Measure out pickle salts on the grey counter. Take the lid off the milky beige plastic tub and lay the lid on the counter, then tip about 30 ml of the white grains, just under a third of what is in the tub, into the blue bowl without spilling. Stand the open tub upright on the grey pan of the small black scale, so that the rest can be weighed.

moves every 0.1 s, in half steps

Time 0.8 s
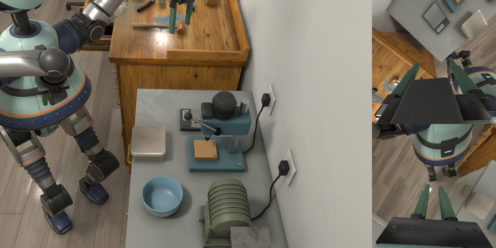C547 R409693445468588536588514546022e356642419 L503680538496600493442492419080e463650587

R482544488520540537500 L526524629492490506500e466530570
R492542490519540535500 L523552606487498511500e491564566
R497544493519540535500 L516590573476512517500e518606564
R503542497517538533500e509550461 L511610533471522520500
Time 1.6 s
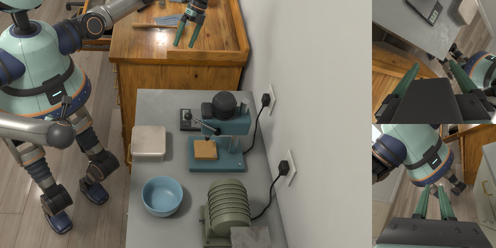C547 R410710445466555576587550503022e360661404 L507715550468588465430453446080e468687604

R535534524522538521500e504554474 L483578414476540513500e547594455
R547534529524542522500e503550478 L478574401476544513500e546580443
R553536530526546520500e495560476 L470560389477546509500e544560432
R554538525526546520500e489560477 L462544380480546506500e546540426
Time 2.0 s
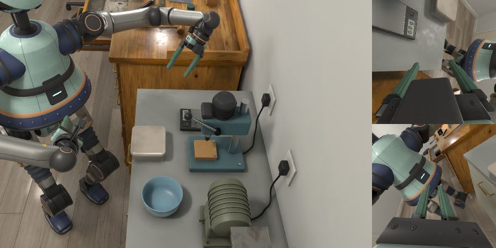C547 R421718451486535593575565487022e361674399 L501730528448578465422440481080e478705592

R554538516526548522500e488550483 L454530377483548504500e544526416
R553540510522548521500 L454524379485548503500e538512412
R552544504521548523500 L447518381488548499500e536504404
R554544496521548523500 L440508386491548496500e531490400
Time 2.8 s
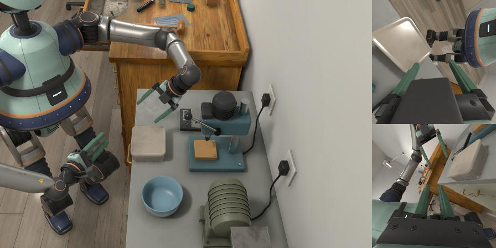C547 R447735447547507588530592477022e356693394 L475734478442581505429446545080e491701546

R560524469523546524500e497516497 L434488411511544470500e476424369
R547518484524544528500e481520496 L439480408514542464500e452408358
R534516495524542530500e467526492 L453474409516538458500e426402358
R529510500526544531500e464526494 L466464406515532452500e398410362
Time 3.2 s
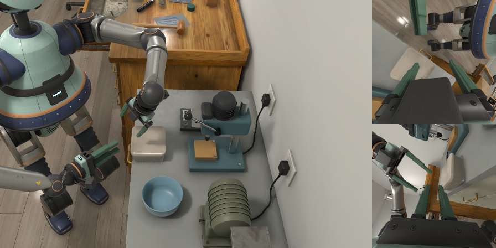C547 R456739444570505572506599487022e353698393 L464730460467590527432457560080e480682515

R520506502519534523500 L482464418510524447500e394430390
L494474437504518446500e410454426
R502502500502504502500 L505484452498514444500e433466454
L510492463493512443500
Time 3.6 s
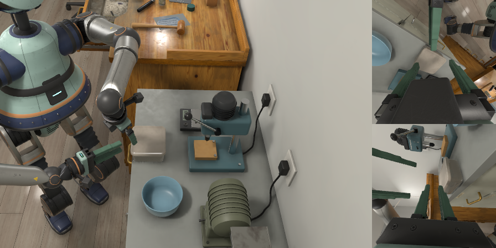C547 R458740444579507560494600496022e349701393 L463724445515593533429487569080e461671497

L508494475492510453500
L505498489
R500500500 L503500497499500496500
hold
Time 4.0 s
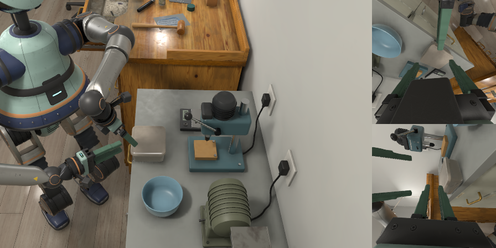C547 R458740444579507560494600496022e349701393 L463723442530591530430500571080e456668495

hold
R500504500 L498504500
R500518500e500516500 L500518500e500516502
R500534500e500534500 L500536500e500532502
R500544500e500542500 L500544500e502540500
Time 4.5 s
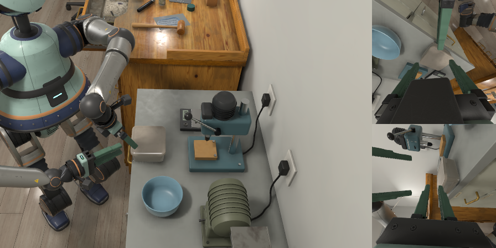C547 R458744444579507561494600496022e349705393 L463727442530591530430500571080e456671495

R500544498e502540500 L500544500e502540500
R500538500e502538500 L500538500e500538502
R500526500e498530500 L500526500e498534502
R500510500e496516499
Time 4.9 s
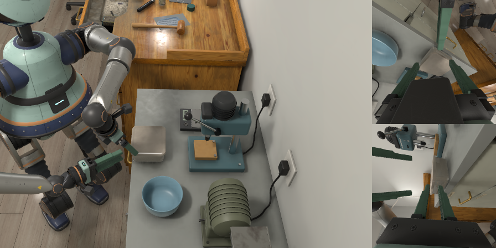C547 R458752444579507561495600496022e350713393 L463736442530591530430500571080e456680495

hold
hold
hold
hold
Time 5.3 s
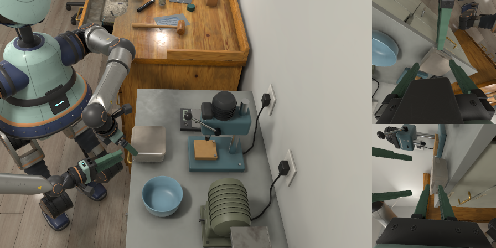C547 R458752444579507560495600496022e349713393 L463735442530591530430500571080e456680495

R510502510 L503516505
R520502521 L508532512
R527502525 L514546518
R527500525 L516554518
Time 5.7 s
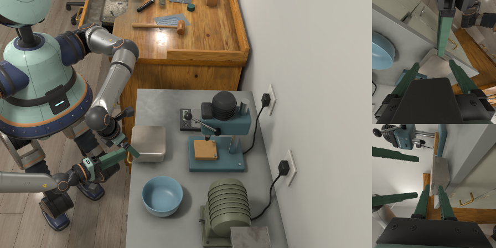C547 R461752447579507561494600496022e353715394 L465740444530591530430500571080e460682497

R522500521 L518560520
R517500514 L519560523e525516516
R514500511 L516552520
R512500509 L513540515
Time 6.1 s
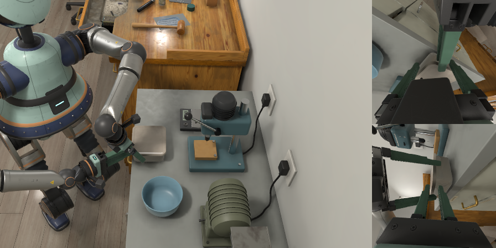C547 R466752451579507561494600496022e357717395 L469754449530591530430500571080e465686500

L510528510
L508522508
L503512503
hold
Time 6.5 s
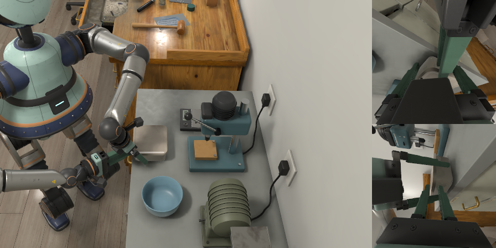C547 R467752452579507560495600496022e357717395 L471759451530591530430500571080e468688501

L500500500
hold
R500500500500498500495
L502500502
R500498500500500500482 L505500503500498500500
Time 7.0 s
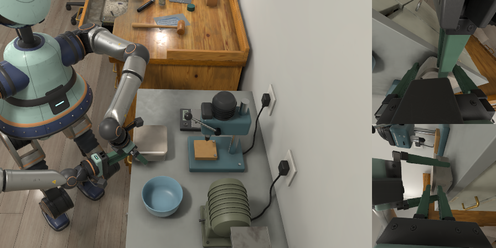C547 R467752452579507561495600496017e358717395 L471759451530591530430500571080e468688501

L507500504500496500500
R500502500 L505500503500494500500
L503500503
L503500503500496500500
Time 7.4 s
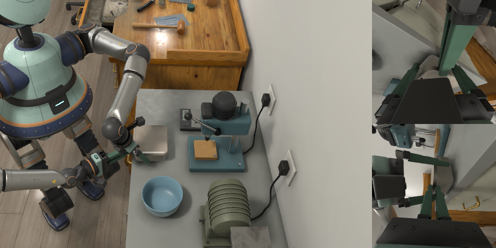C547 R467752452579507561495600496008e358717395 L472759452529591531428500569080e468689501

hold
hold
hold
R498502498 L503500503
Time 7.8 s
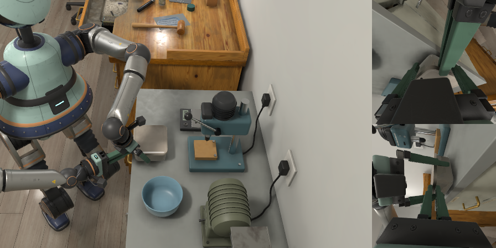C547 R467752452579506561495600496008e358717395 L472759452529591531427500568080e468689501

R497500495 L505500505
R494500492 L506500508
R492500490 L508500508
R494498488 L510502510
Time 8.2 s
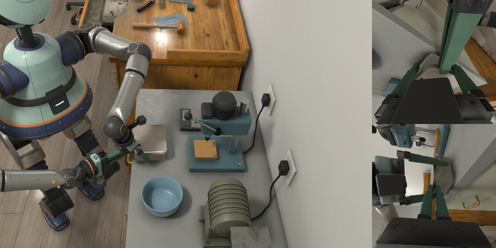C547 R466752452579506561495600496008e357717395 L472759452528591530427500568080e469688502

R496494489 L510506510
R496490489 L510508509
R496488489 L510510509
R496484489 L510512510
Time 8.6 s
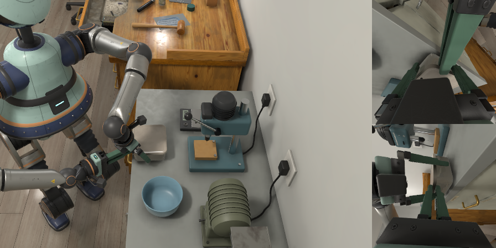C547 R466751452578507562494600496008e357716395 L473759452528591530427500568080e469688503

R496482491 L510512510
R496492491
R498494491 L508512508
R499496494 L505510503
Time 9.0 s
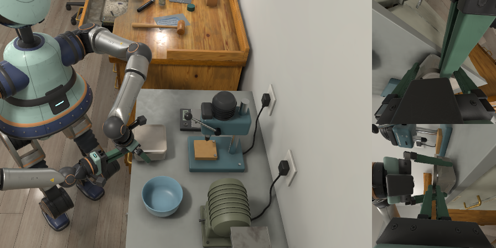C547 R466749452579507561494600496007e357715394 L473759452528591530427500568080e469689502

R502496498 L500510498
R504496501 L497504495
R503496503 L495498493
R503496503500500500500 L495494495
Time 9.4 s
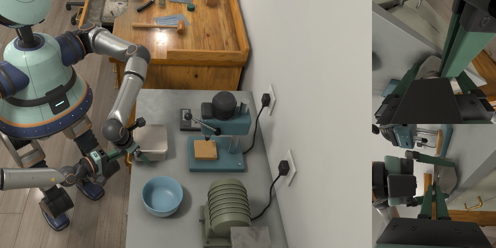C547 R467749452579507561494600496007e357715394 L472760451529591531427500568080e468690501

R502498502
hold
hold
hold
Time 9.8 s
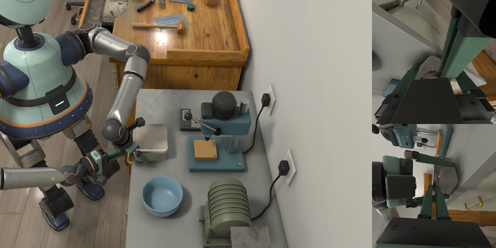C547 R467749452579507561494600496007e357715394 L472760451529591531427500568080e468689501

hold
L494484492
L487464485
L482440480e474470488
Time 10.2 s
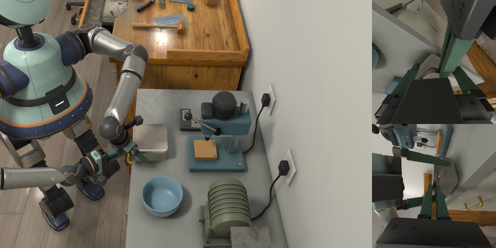C547 R467749452579507561494600496007e357715394 L470754449528591531427500568080e467688500

L479422477
L479402477
R500498500 L480386479
R498486502 L484382482e449452488
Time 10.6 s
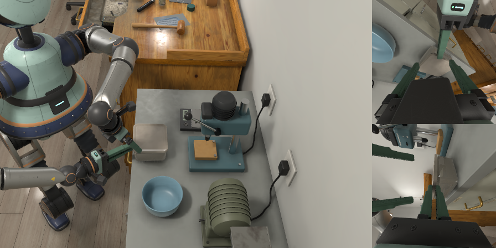C547 R467748452579507561494600496007e357715394 L465732444528591531427500568080e459680497

R494474507 L487388487498498498460e443446491
R496470526 L496432501487480493460e480456514
R499476551500502500500 L504476517476462490460e523464542
R507488579 L513500525470454489462e541468554
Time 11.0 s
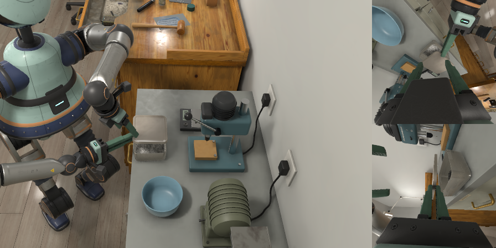C547 R466743460580508560494600496007e356715394 L465720446528593525416512553054e455670500

R509496596500502498500 L511502525470454489500e537472556
R509500607500502498500 L511500525470454489500e532474557
R509502607500504500500 L511500525468452489500e528474556
R510504601498504500500 L511500525470452489500e523476552
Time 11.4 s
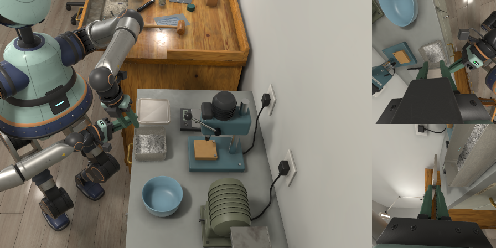C547 R468743481580507559494600496007e361741404 L467720451530594514406527520030e462664512

R510514592500504500500 L511500525470454489500e517478551
R507540567500504500500 L513498525470454489500e513478550
R504564536498502502500 L513498525472454489500e508478547
R501566515497500503500 L511500523470454489500e504480544
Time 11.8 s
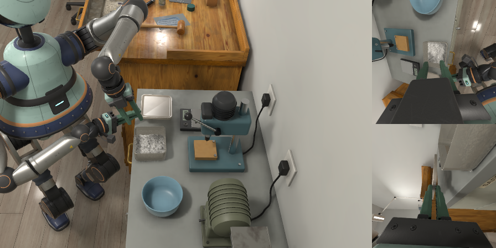C547 R469753496581509557493600495007e364759418 L470720457536593502410535476030e465659523

R499552504499500504500 L513502525470454489500e502482544
R500540500499500504500 L512504527470452489500e501482541
R500528498497500503510 L512504527470452489500e497482538
R500514500494500507509 L512506527470452489500e494484534
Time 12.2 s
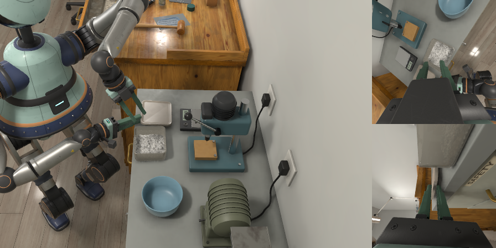C547 R469760496581511557491599493015e363761420 L473721463545589495429532438030e465655532

R500504500491500510500 L514506528470452489500e491484531
L514506528470454489500
R498506500499500506500 L512504527470454489500
R498506498499500504500 L512504529470454489500
